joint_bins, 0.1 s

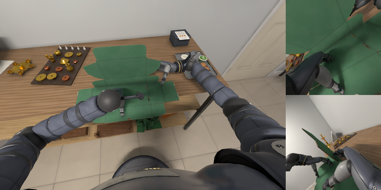R joints 41 35 -39 65 137 -80 -17, 518 -135 900, -62 76 -19, 74 65 19, 96, tips 15 -12 123, 21 99 126, 4 106 125, -13 107 122, -28 104 102. L joints 44 25 -67 125 17 -104 72, 435 42 817, -1 0 -100, -100 0 1, 96, tips 15 12 123, 21 -105 124, 4 -108 125, -13 -107 122, -28 -104 102. Torso joints 625. Base. Head -10 55. Camera 118 -12 1326, 57 -10 -82, -17 -98 0

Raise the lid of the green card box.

126 131 128 131 130 138 144 255 128 128 128 128 128 128 128 128 128 128 128 128 128 128 128 128 128 128 128 128 128 128 255 128 128 128 128 128 128 128 128 128 128 128 128 128 128 128 128 128 128 128 128 128
